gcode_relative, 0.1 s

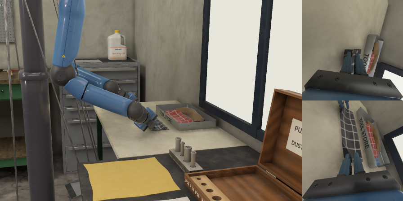R 396 -107 829, 56 66 -51, 67 0 74, 13. L 395 133 827, 73 21 -65, 67 0 74, 13. Base. Camera -31 -1522 1289, 27 93 -23, 96 -28 1

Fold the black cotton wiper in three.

T1 G91 G1 X0.1 Y0.3 Z0.1
T2 G91 G1 X0.4 Y-0.1 Z0.7 A0.0 B0.0 C0.0 S13.7
